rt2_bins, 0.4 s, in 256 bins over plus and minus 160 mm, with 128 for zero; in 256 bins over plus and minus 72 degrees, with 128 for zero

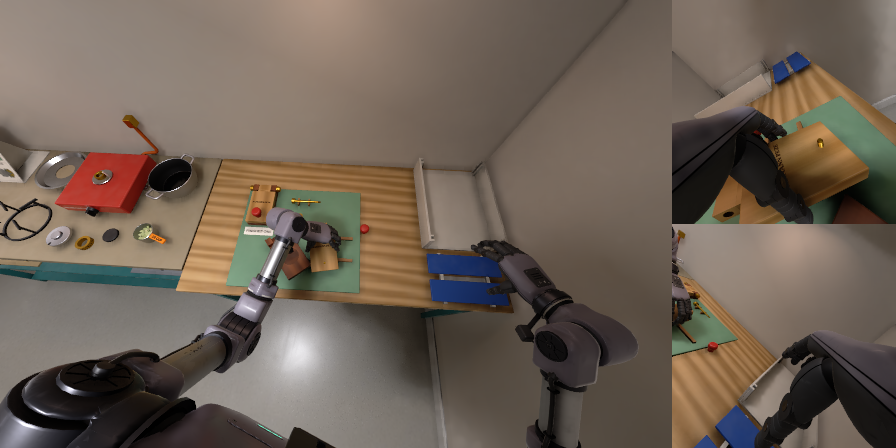R 500 -276 1148, 28 19 -94, 77 54 34, 96, tips 15 -12 123, 26 105 124, 5 106 125, -16 106 122, -40 102 103. L 458 176 930, -7 -9 -99, -48 88 -5, 96, tips 15 12 123, 25 -101 126, 5 -101 125, -16 -100 122, -39 -101 104. Base. Camera 217 24 1720, 40 17 -90, 38 -92 0

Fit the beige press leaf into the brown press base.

0 128 128 128 128 128 128 0 128 128 128 128 128 128 128 128 128 128 128 128 128 128 128 103 177 134 128 128 154 43 128 125 128 128 129 128 128 128 128 128 128 128 128 128 128 128 128 128
